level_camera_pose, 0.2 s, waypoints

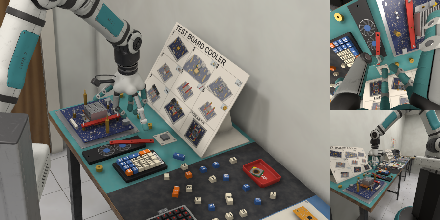R -76 971 1436, 2 100 1, 68 -3 73, 24, tips 0 -20 147, 112 -36 129, 12 16 147, -12 16 146, -113 -36 129. Base. Camera 1085, 2 56 83, 100 -4 0
R481743609502600501568497573024t500500500i500500500m500500500r500500500l500500500 B500500500

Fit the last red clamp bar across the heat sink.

R489745607501600501534499594023l501500501
